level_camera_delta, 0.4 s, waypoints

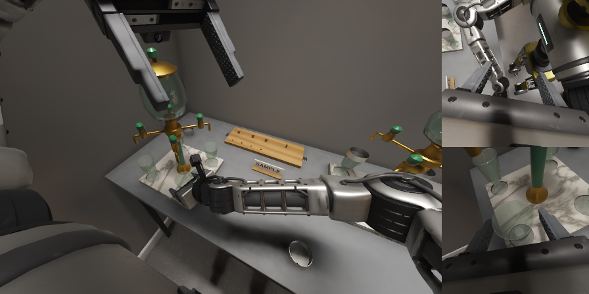R -123 422 279, -61 58 55, 67 0 74, 80. L -21 53 153, 46 71 -53, -76 0 -65, 80. Base. Head 25 43. Camera 509, 0 68 73, 100 0 0

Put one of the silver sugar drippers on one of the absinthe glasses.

R559462463498511498500 L500500500 B500500500
